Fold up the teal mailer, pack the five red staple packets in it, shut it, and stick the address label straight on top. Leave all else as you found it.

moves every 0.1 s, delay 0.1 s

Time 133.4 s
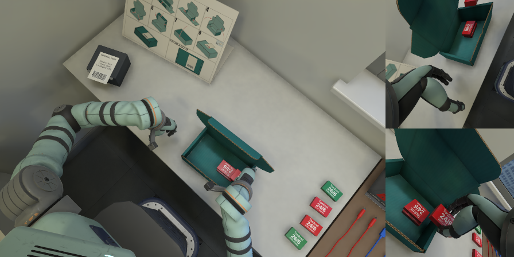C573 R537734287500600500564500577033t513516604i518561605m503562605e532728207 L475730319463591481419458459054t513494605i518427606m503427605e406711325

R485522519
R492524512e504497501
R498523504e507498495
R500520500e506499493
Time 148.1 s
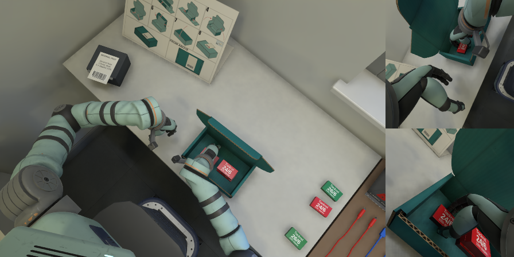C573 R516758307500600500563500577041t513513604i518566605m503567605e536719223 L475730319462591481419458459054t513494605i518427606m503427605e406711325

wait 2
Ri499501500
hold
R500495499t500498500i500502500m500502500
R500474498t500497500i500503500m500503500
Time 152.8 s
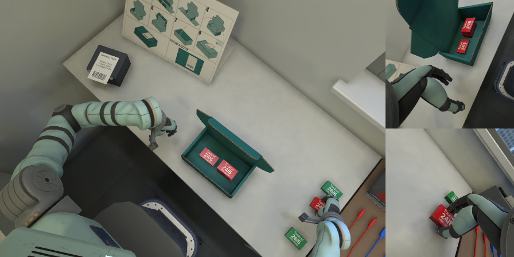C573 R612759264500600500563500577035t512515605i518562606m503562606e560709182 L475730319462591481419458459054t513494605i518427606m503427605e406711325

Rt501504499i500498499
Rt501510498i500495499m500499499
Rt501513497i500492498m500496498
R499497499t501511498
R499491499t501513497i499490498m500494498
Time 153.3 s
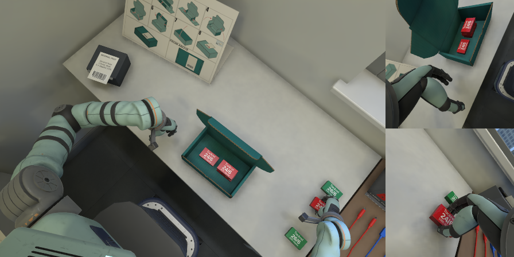C573 R612759264500600500563500577033t513516604i518562605m503563605e560709182 L475730319462591481419458459054t513494605i518427606m503427605e406711325

R499483500m500494499
R499471500500501500500
R499463499
R499473499
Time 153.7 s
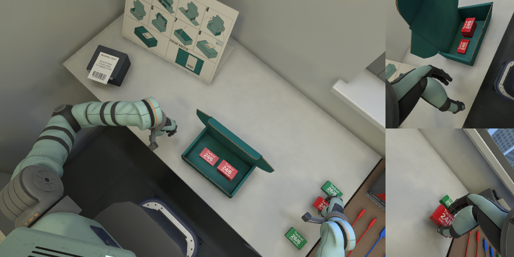C573 R611748264500600500564500577033t513516604i517562605m503562605e563706180 L475730319462591481419458459054t513494605i518427606m503427605e406711325

hold
hold
hold
hold
Rt500514498
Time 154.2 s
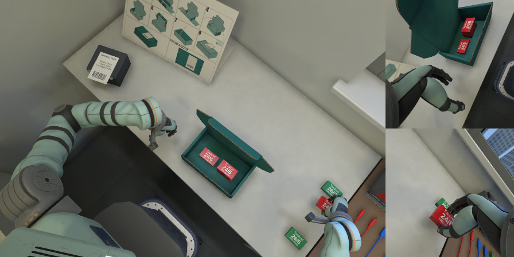C573 R612746264500600500564500577033t513516604i517562605m503562605e563705180 L475730319462591481419458459054t513494605i518427606m503427605e406711325

hold
hold
R482487500
R464477501
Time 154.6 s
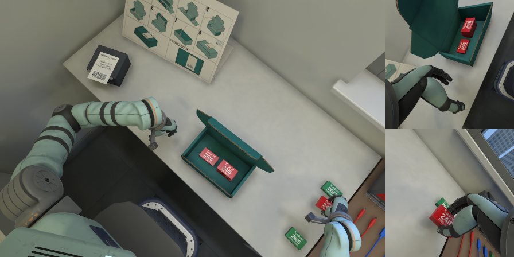C573 R609744264500600500564500577033t512516605i517561605m503562605e563705179 L475730319462591481419458459054t513494605i518427606m503427605e406711325

R455476501
R451481500e495506492
R446485498
R442487496
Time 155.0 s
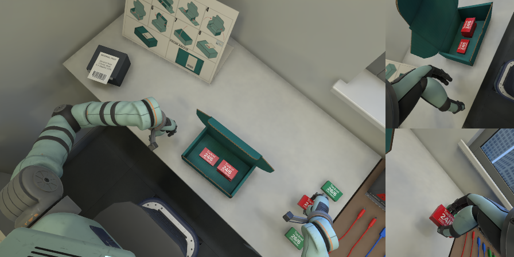C573 R588736264500600500564499577033t512516605i517561605m503562605e561707174 L475730319462591481419458459054t513494605i518427606m503427605e406711325

R441489497
R442492501
R447494510
R452496521
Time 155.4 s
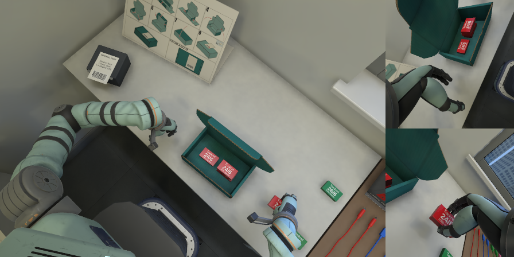C573 R563733265500600500564499577033t512516605i517561605m503562605e558711177 L475730319462591481419458459054t513494605i518427606m503427605e406711326

R455498530
R455499535
R455499537500499500500
R455499537
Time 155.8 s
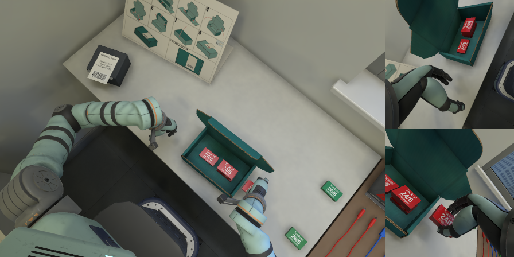C573 R544733280500600500564500577033t512516605i517561605m503562605e552717197 L475730319462591481419458459054t513494605i518427606m503427605e406711326

R457500535
R460500533
R464501530
R468502528
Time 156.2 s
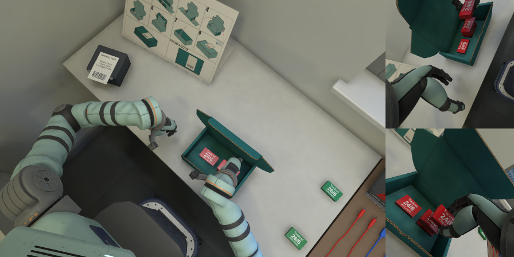C573 R526734295500600499564500577033t512516605i517561605m503562605e541719215 L475730319462591481419458459054t513494605i518427606m503427605e406711326

R472506525t499514497i500491499
R478512522
R486520517e496495511
R492527510e501496504
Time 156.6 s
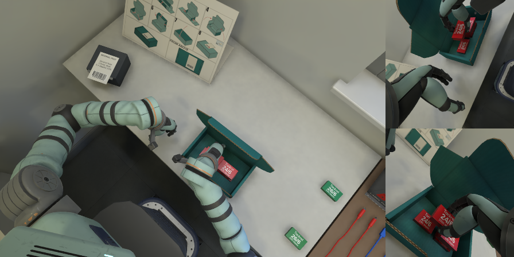C573 R516740306500600499564500577033t511516605i517561605m503562605e535718224 L475730319462591481419458459054t513494605i518427606m503427605e406711326

R498527504
R501524501
R501521499t502514497
R501516499
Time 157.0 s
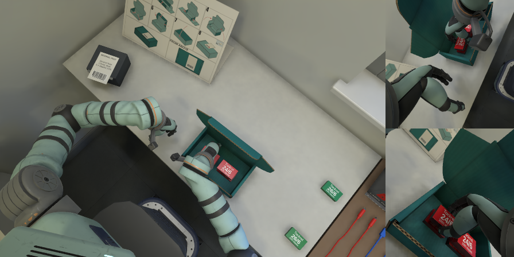C573 R516751307500600499564500577033t511516604i517561606m503562605e535719223 L475730319462591481419458459054t513494605i518427606m503427605e406711325

R500508499
Rt501511498i500494499m500496499
Rt500504500i500498500m500499500
Rt500499500i500501500m500501500
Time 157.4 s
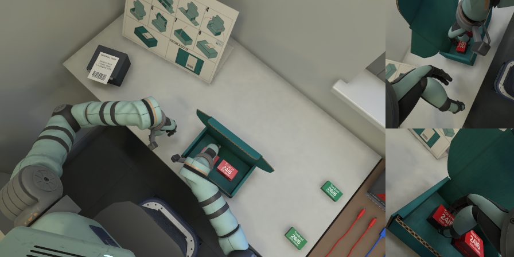C573 R516754307500600500564500577034t511516605i518562606m503562605e535719223 L475730319462591481419458459054t513494605i518427606m503427605e406711325

Rt500499500i500501500m500501500
Rt500498500i500502500m500502500
Rt500498500i500502500m500502500
Rt500495500i500506500m500505500
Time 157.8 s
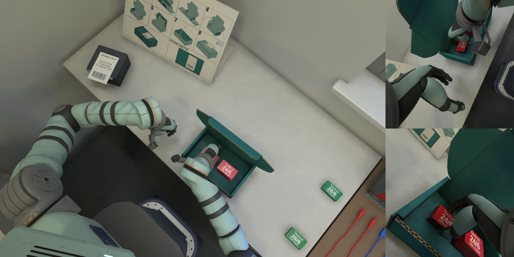C573 R516754307500600500564500577039t511513605i518564606m503565606e535719223 L475730319462591481419458459054t513494605i518427606m503427605e406711325

Rt501495500i500506500m500505500
Rt501497500
Rt501499500
hold
Rt501500500
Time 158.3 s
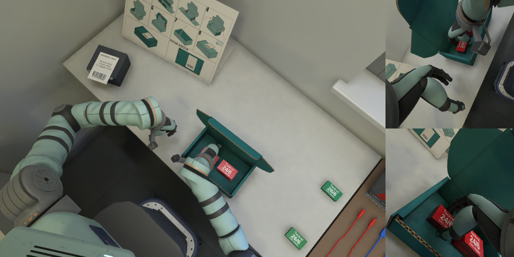C573 R516754307500600500564500577048t512509605i518570606m503569606e535719223 L475730319462591481419458459054t513494605i518427606m503427605e406711325

R500495498t501497500i500503500m501503500
R500473497
R502452493e502495505
R511452480e508498495
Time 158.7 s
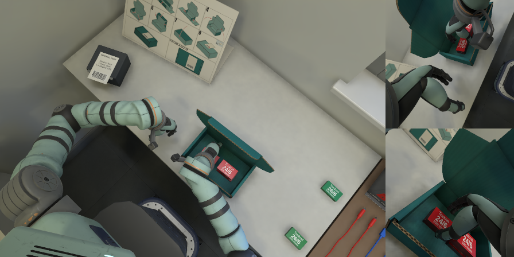C573 R516743306500600500563500577053t513507605i518572606m504572605e536718224 L475730319462591481419458459054t513494605i518427606m503427605e406711325

R522463467e513503481
R527477459496498502500e516505473
R528487456492495504500
R529492454489492506500
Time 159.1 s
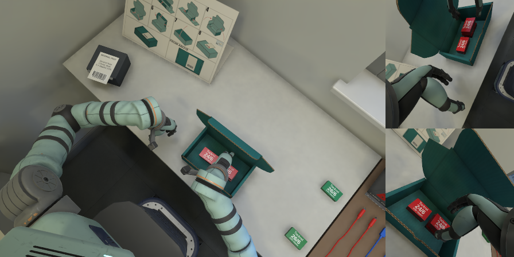C573 R526732290497600495560506580053t513506605i518572606m504572605e542720213 L475730319462591481419458459054t513494605i518427606m503427605e406711325

R530494451487491508500
R530496447486490508500
R531497443485490508500e533481456
R532498438485490508500e537470448
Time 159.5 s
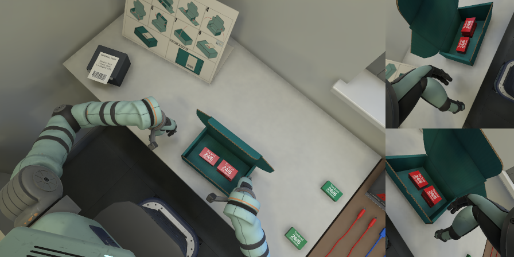C573 R539731267488596475546528584053t513506605i518572606m504572605e553717195 L475730319462591481419458459054t513494605i518427606m503427605e406711325

R531498439486490508500e528471447
R519498461491494506500
R506498486
R500499498498500500500
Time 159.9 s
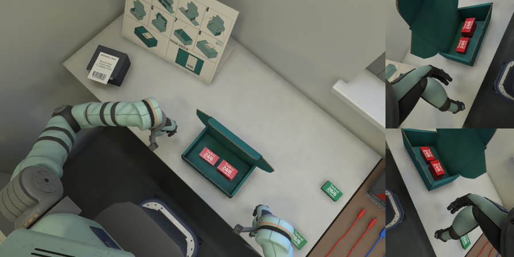C573 R548730250483591462535541584053t513506605i518572606m504572605e560709180 L475730318462591481419458459054t513494605i518427606m503427605e406711325

hold
hold
hold
hold
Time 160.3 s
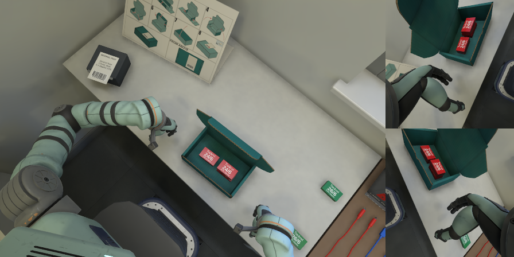C573 R548730250484591461536542583053t513506605i518572606m504572605e561708181 L475730319462591481419458459054t513494605i518427606m503427605e406711325

R500499498
hold
hold
hold
R499499499 L499499499
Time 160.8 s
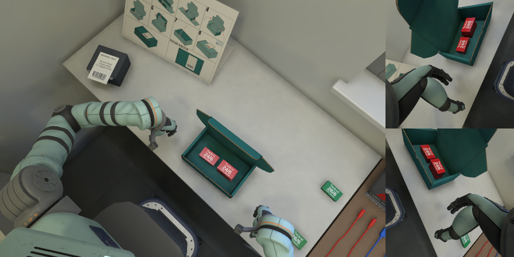C573 R548730250483591461536542583053t513506605i518572606m504572605e560708180 L475730319462591481419458459054t513494605i518427606m503427605e406711325

R499500499e494502500 L499500499e500501495
Re489502499 Le500501489
Re486500499 Le500500484
Re483499498 Le500499481
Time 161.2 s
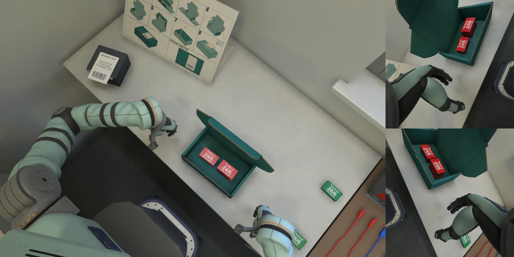C573 R548731250483591461536543583053t513506605i518572606m504572605e557708180 L475730319462591481419458459054t513494605i518427606m503427605e405711322

Re482497498 Le500498480
Re482496498 Le500496480
R500499500e484496498 L500499499e500496483
Re487495499 Le500495486
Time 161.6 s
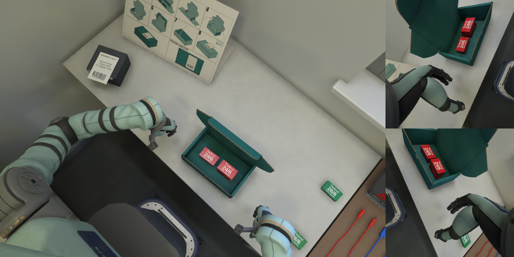C573 R548730250483591461536543583053t513506605i518572606m504572605e550706179 L475730319462591481419458459054t513494605i518427606m503427605e405709314

R499498499 L500498499
R499498499e495498499 Le500498495
L499499500
hold
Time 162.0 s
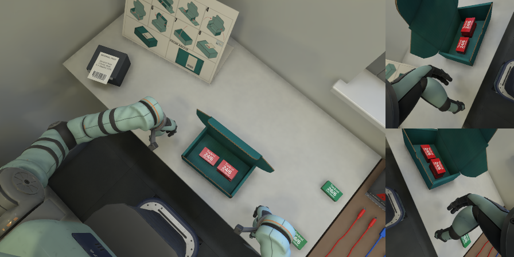C573 R548730250483591461536542583053t513506605i518572606m504572605e547705178 L475730319462591481419458459054t513494605i518427606m503427605e405708311

hold
hold
hold
R503496506506488497500t500504500i500497500m500497500 L504495503504512495500t500496500i500503500m500504500
R506494512512475494500 L508493507507524489500
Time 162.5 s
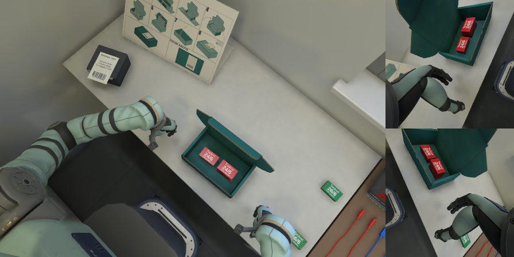C573 R548730250485591462534541585053t513506605i518572606m504572605e546706178 L475730319463591482418459461053t513494605i518427606m503427605e405709310

R508493514513471492500t500503500 L509493509509527487500i500503500
R508492514513471492500t500503500 L508493510509527487500t500497500
R508493513514471492500t500507499i500496499m500497499e492506498 L508493510509528488500t500492499i500504499m500503499e495505493
R509494513514471492500t500501500i500500499m500499500e492506498 L508494511509528488500t500499500i500501500m500501500e496504493
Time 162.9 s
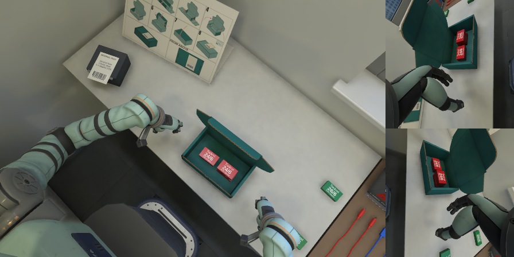C573 R553728257508598480497521598046t513511605i518569606m504569605e543709177 L480728324479597507402479495046t513489605i518431606m503431605e403711307

R509494513514471492500t500498500i500500499e496503499 L508494511509528487500t500502500e495502496
R509493513514471493500i500501500e499501501 L508493510510528487500i500499500m500499500e495501498
R510494513514471492500e500500503 L508494511510528487500e498500499
R510494513514471492500e502499505 L508494511509528487500e500499501
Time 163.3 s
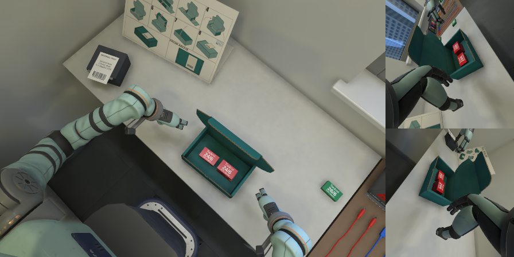C573 R557726264522597508456503590045t513511605i518569605m504568605e542710177 L485726330504597524406496534045t513489604i518432605m503432605e401712305

R510494513513470492500e503498508 L507494511509528488500e502498503
R511494513513470492500 L507495512509528488500e505497505
R511495513514471492500 L508495512509528487500e508496507
R511495513514471492500 L508494512509527487500e510495508
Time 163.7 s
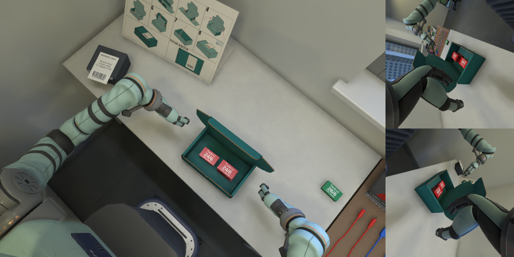C573 R562724271523590538421494562046t513510605i518568605m504568605e544708182 L489724335534590528429505570045t513490604i518432605m503432605e403711307

R511494513514471492500 L508494513509527487500e513493511
R512494513514471492500 L508495513510528488500e516491513
R512495514513471492500 L508495513510528488500e519489514
R511495513512473492500 L508495512509526488500
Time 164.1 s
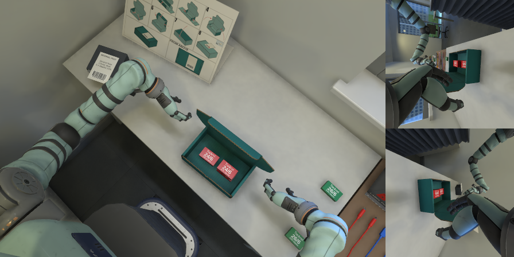C573 R567722278509577563402495520046t513510605i518568605m504568605e549703192 L494722341561577520465504594045t513490604i518432605m503432605e409707313

R506496507508484495500 L505496507505516492500
R501497502503495498500
hold
hold
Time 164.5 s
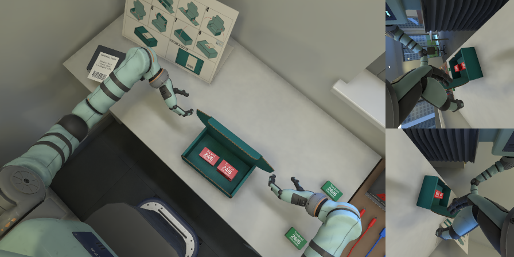C573 R569721282500570571400500500046t513510605i518568605m504568605e551700196 L497721344571570511484500599045t513490604i518432605m503432605e412705315

hold
R500499499
hold
R500499500 L500499500
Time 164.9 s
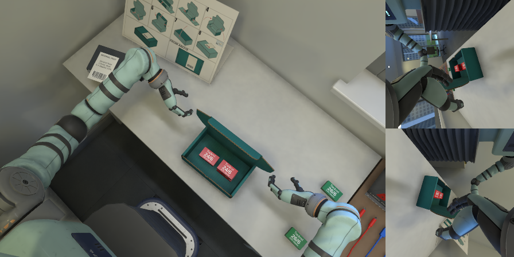C573 R569721282500570571400500500046t513510605i518568605m504568605e551700196 L496720343571570511484500599045t513490604i518432605m503432605e412705315

hold
L499499499
hold
hold
R487499510 L512498488500499500500
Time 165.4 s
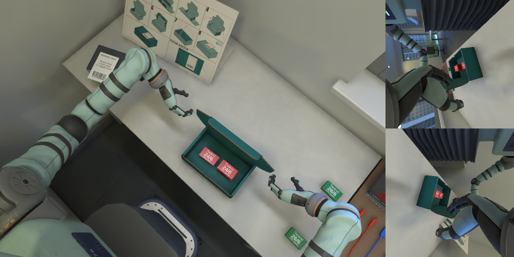C573 R569721282500570571400500501046t513510605i518568605m504568605e551700196 L497721344570570511484500599045t513490604i518432605m503432605e412705315

R475498521500501500500t500503500i500497500m500497500 L524498478t500497500i500503500m500503500
R473498524t500506499m500498499 L527498476500499500500t500494500m500501500
R476498521t500502500m500498500 L525498479t500498500i500502500m500502500
R486498512t500505500i500495500m500495500 L515499487t500495500i500505500m500505500
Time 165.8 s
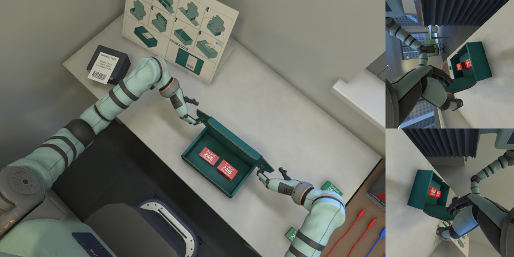C573 R559721292501570571400500501040t513514604i518566605m504566605e547703202 L508721335570570512482500598040t513486604i518434605m503433605e419707312

R495498503 Lt500496500i500505500
Rt500504500i500496500m500495500 Lt500496500i500505500m500505500
Rt500504500i500496500m500495500 Lt500496500i500505500m500505500
Rt500504500i500496500m499495500 Lt500496500i500505500m500505500
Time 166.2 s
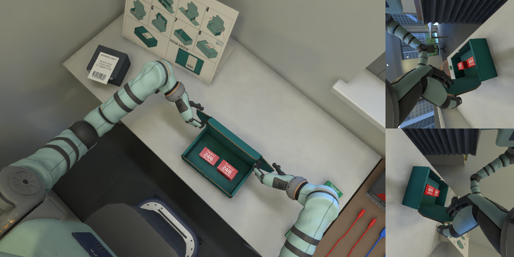C573 R558720293501570571400500501030t513518604i518561605m504560605e546703202 L509721334570570512482500598030t513482605i518440605m503439605e419707311

Ri500496500m499495500 Lt500496500i500505500m500505500
Rt500504500i500496500m500495500 Lt500496500i500505500m500505500
Rt499504500i500496500m500499500 Lt500501500i500505500m500505500
Rt499504500i500496500m500501500 Li500505500m500500501
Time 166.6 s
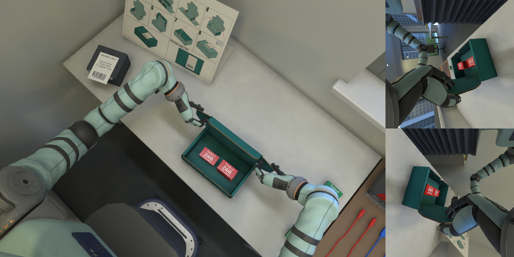C573 R558720293501570571400500501022t513522604i517556605m503556606e546703202 L509721334570570512482500598021t513480605i518446605m503444605e419707311

Rt500499500i500496500 Li500505500m500499500
Ri500496500 Li500505500
Ri500496500 Li500505500
Ri500496500 Li500505500
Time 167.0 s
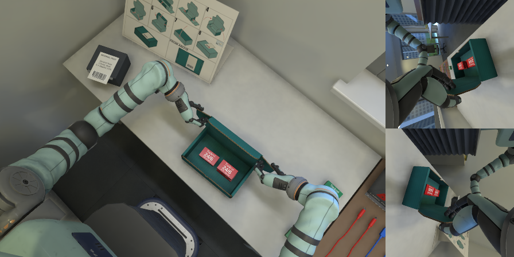C573 R558721293501570571400500501020t513521604i517551605m503557606e546703202 L509721334570570512482500598020t512481605i518452606m503444605e419707311

Ri500496500 Li500506500
Ri500496500 Lt501494499i500504499m500502499
Ri500495500 Lt502482495i499510495m500507498
Ri500495500 Lt503473491i499514492m500510497
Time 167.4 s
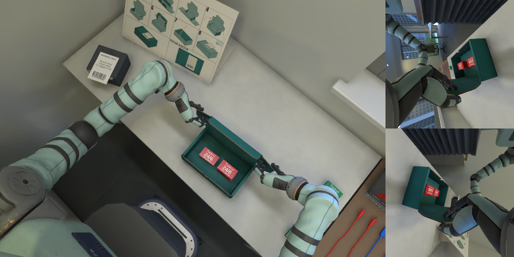C573 R558721293501570571400500501018t513521604i517546605m503557606e546703202 L509721334570570512482500598012t513476604i518458605m503445605e419707311

Rt500502500m500499500 Lt501482494i499511494m500508497
Rt501514497i500494497m500495498 Lt501487496i500512494m500506498
Rt502524492i499488493m500491497 Lt503485495i500515493
Rt502524491i499487493m500491497 Lt503482493i500516492m500506497
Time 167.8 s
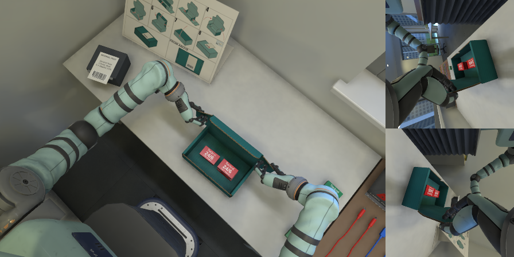C573 R558721293501570571400500501006t513529603i518542604m503553604e546703202 L509721334570570512483500598003t512471603i516459604m503450604e419707311

R498499499500503500500t502513495i499489494m500496498 L499498498501497500500t503479491i500516491m501506497
R494499496500514500500t502513496i499487494m501496499e486515489 L497499493501486500500e493514484
R489499493500525500500t503515494i500485493m501495499e475526480 L495499488500474500500t503478491i499518491m501508498e487524470
R486498492501531499500t504519492i499485492m500494498e469528479 L495498485500468500500m500507498e487525463
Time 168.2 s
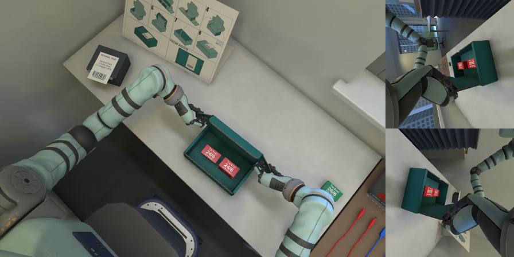C573 R556721292515571569402500521003t512530603i518540604m504551604e541709197 L508721332566571526463500593002t512470603i517460604m504451603e416712305

R485498494501531499500t504522490i498484491m500493497e467525484 L496498485501468500500i498519490m500508497e493523460
R486499497501525500500e470518492 L499499486501473500500e499517464
R487500499500518500500t505523490i498482491m500491497 L501501487500480500500e499511475
R487500502500512500500t505520492i498484492m500493497 L504500487500487500500t504478490e499506485
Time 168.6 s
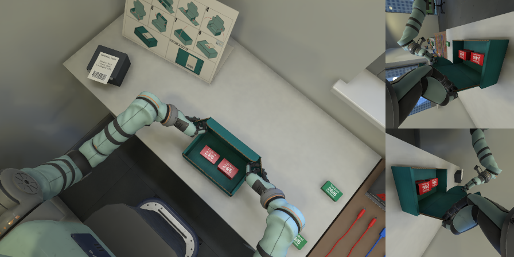C573 R551721290539570559417500555002t512531603i517540604m504549604e528717192 L507721326551570550430500572001t512470603i518461604m504453603e414720290

R486500504500508500500t504515495i499487494m500496499e490505499 L505500487500491500500e500503491
R486498505500505500500t504517493m500499500e497501499 L507498487500494500500t504477490m499503499e503501495
R487499506500504500500t503520492i498486493m500499500e498500501 L509498488501497500500e504500498
R491499504t503522490i499484491m500498499 L506499492501499500500t503477489m500499501
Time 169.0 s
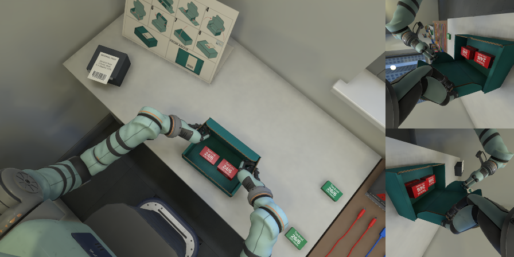C573 R546721292545570555423500564000t513530603i517540605m503545603e525719192 L510721322546570555423500564000t514470603i518460605m504457602e414721287

Rt503523490i499482490 L502499496500500500500t501478490m500501500
R498499500t503524490i497480489m500496499
hold
Rt502523489i498479488
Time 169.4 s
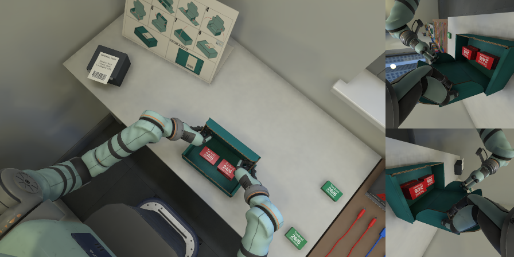C573 R545721292545570555423500564000t514531603i518541605m503542602e525719192 L510721321545570555422500563000t515469603i518460605m504458602e415721287

R498500500501499499500t502524489 L500500498501501500500
R495502497504499496500 L498502496504501497500e489501499
R492506494508499493500 L495506492508501493500e477503496
R489510490511499491500e483509473 L491510488511501491500e471506485
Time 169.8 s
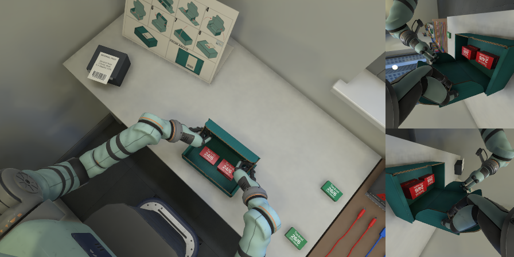C573 R544722291549564559423500564000t514531604i517541605m503542602e521721189 L509722320549564559423500563000t514469603i518460605m504458602e410722286

R487514487512499490500e485507464 L488513485513501490500
R487516487513499489500e483505464 L489516485513501490500
R488517488513499489500e481504467 L490517486513501490500
R489519489513499489500e484501470 L491519488513500489500
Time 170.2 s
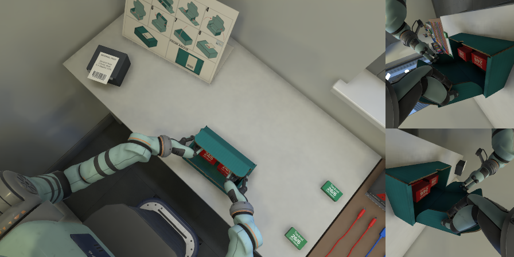C573 R539727285557543570423499564000t514531604i517541605m503542602e513723174 L505728314557543570423500564000t514469603i518460605m504458602e397724274

R491520490512499489500 L492520489513500490500
R493520491511499490500 L492520491512501491500
R495519493510500492500t501524489 L493519494510501492500
R497516496508500494500 L496516496508500494500t500479490
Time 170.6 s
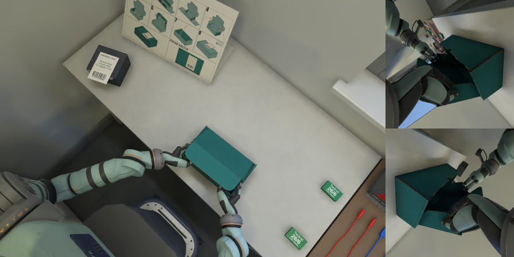C573 R536735281562521575423499564000t514531604i517541605m503542602e514721163 L501735310562521575423501563000t514469603i518460605m504458602e387722271

R498512497505499495500 L497512497506500496500
R500508498502499497500 L498508499504501498500
Lm500501499
L500501500
